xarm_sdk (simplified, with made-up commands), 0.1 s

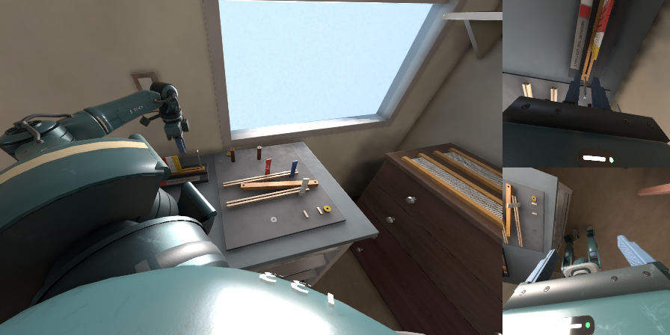R 390 -145 473, 0 0 -100, 0 -100 0, 110. L 256 641 163, 0 1 -100, 51 86 0, 20. Base. Head 47 42. Camera 86 61 549, 51 54 -67, 73 -68 0
right.set_servo_cartesian([390.0, -145.4, 472.6, 180.0, 0.0, 0.0])
right.set_gripper_position(850)
left.set_servo_cartesian([255.7, 641.2, 163.3, 179.9, -0.4, 149.6])
left.set_gripper_position(157)
base.move(0.0, 0.0, 0.0)
head.move(47.0, 42.0)

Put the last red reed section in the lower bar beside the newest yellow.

right.set_servo_cartesian([390.3, -145.5, 472.5, 180.0, 0.0, 0.0])
left.set_servo_cartesian([296.0, 604.8, 168.0, 179.9, -0.4, 150.5])
base.move(0.0, -0.1, 0.0)
